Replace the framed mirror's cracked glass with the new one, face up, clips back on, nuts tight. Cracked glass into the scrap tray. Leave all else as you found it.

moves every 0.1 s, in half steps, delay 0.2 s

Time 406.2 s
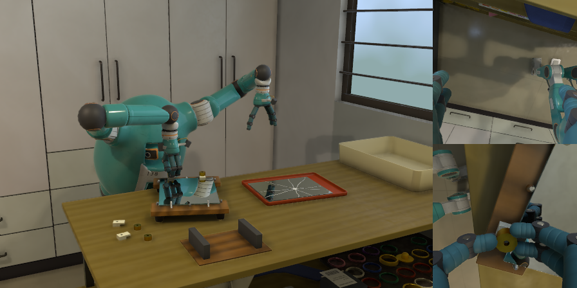C515 R456647680500600500539499408015t500483629i512513630m488517631e399581633 L551620778500600500421500439126t500575645i512426647m488426647e529589844

R494500502503610500500
R494500502503610500500e494482505
R495500504503608500500
R495500504503610500500
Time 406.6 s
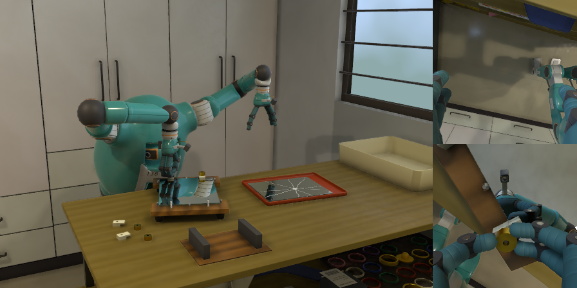C515 R456647680500600499459499409015t500483629i512513631m488517631e398578634 L551620778500600500421500439126t500575645i512426647m488426647e529589844

R495500504503610500500e497480508
R498500504502608499500
R498500504502610499500
R500500503502610499500e498484507
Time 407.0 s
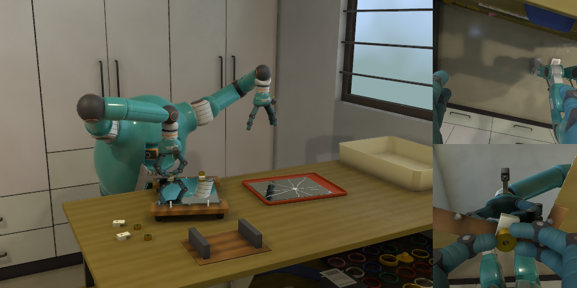C515 R456647680500600500406499467015t500483629i512513631m488517631e398574636 L551620778500600500421500439126t500575645i512426647m488426647e529589844

R500500503502608499500
R501500502502604499500e498480510
R501500502502564499500t500515491i500487492m500484491
R501500502499526498500t500517490m500482491
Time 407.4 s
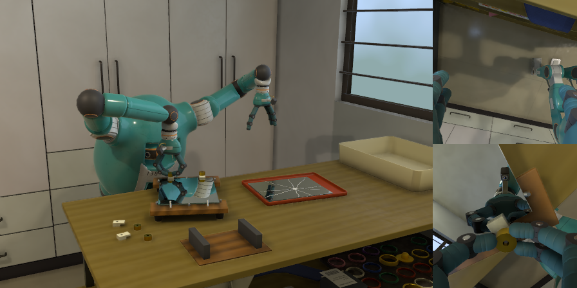C515 R456647680500600500411500545014t500483629i512512631m488517631e397571637 L551620778500600500421500439126t500575645i512426647m488426647e529589844

hold
R500500500500500500500m500482490
hold
hold
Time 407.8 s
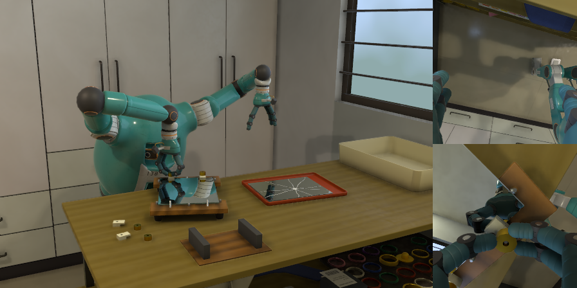C515 R456647681500600500421500562014t500483629i512512631m488517631e397569638 L551620778500600500421500439126t500575645i512426647m488426647e529589844

R500500500500534500500
R500500500500566500500
R502500499500578500500
R502500499500580500500e499482508
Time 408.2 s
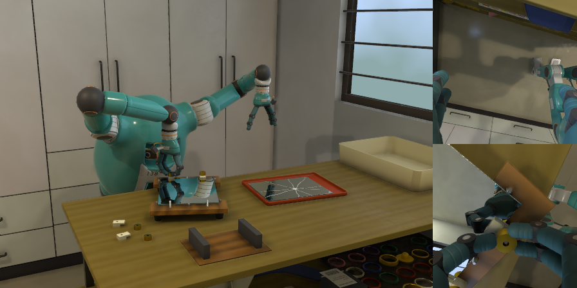C515 R456647681500600501432499574014t500483629i512511630m488517631e397569638 L551620778500600500421500439126t500575645i512426647m488426647e529589844

R502500499500582500500
R502500499500582500500t500517490i500491495m500479489
R503500497500582500500i500494497
R503500497500576500500i500500502m500477488e501482510
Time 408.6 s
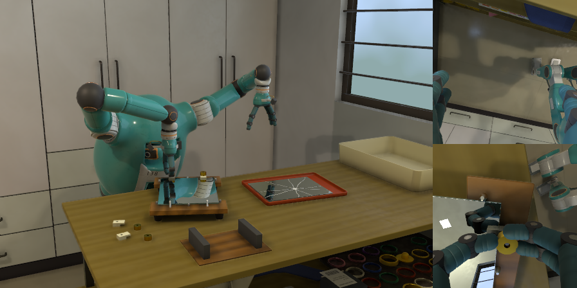C515 R455647681500600500484500599010t500485629i512504626m488519631e397566640 L551620778500600500421500439126t500575645i512426647m488426647e529589844

R502500499500548500500t500514490i500504504m500479489
Rt500512492i500507506m500480489
R502502499500504500500t500510492i500508506
Rt500509494i500509507m500481490
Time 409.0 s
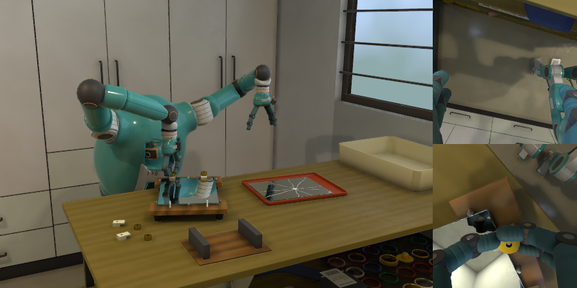C515 R456647681500600500527500596007t500487630i512500625m488520633e397563641 L551620778500600500421500439126t500575645i512426647m488426647e529589844

Rt500507495i500507505m500486493
Rt500502499i500502502m500495498
Rt500499500i500501500m500501500
Rt500498500i500502500m500502500
Rt500496500i500503500m500503500
Rt500495500i500505500m500504500
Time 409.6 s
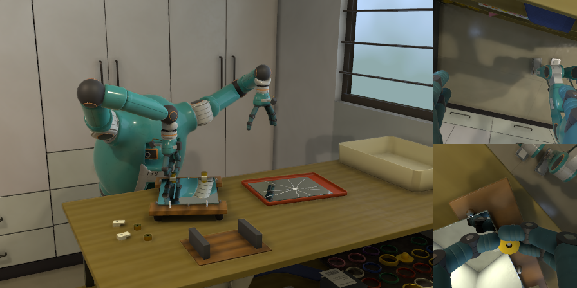C515 R456647681500600500527500596009t500486630i512502625m488522633e397563641 L551620778500600500421500439126t500575645i512426647m488426647e529589844

Rt500491500i500516503m500507498
Rt500493500i500520505m500504498
Ri500520505m500500498
Rt500499500i500509503m500495499
